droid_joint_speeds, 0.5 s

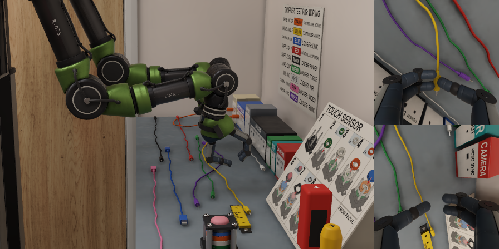R joints -9 13 90 6 -112 8, 587 -128 82, 50 8 -86, 87 0 50, 20, tips 0 -19 130, 12 18 131, -12 18 131. L joints 1 17 78 -29 -111 -48, 568 277 48, 21 0 -98, -70 70 -15, 2, tips 0 10 126, 12 -9 130, -12 -10 130. Torso joints 750. Base. Camera 393 -1533 527, 4 97 -23, 100 -4 1

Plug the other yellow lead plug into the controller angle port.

[-0.01, 0.00, 0.01, 0.00, 0.00, 0.01, 0.84, 0.000, 0.000, 0.000, 0.000, 0.000, 0.000, 0.000, 0.000, 0.000, 0.01, 0.00, 0.01, 0.00, 0.00, -0.01, 1.00, 0.000, 0.000, 0.000, 0.000, 0.000, 0.000, 0.000, 0.000, 0.000, 0.000, 0.000, 0.000, -0.001]
